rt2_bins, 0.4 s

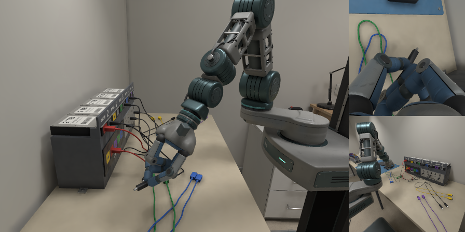R 583 209 112, 54 37 -76, 56 -83 -1, 0, tips 0 -5 155, -23 0 95, 0 9 155, 16 0 125. Base. Camera 574 665 434, -9 -94 -33, -100 8 3

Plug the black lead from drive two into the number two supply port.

0 84 97 176 128 127 91 255 128 128 128 128 128 128 128 128 128 128 128 128 128 128 128
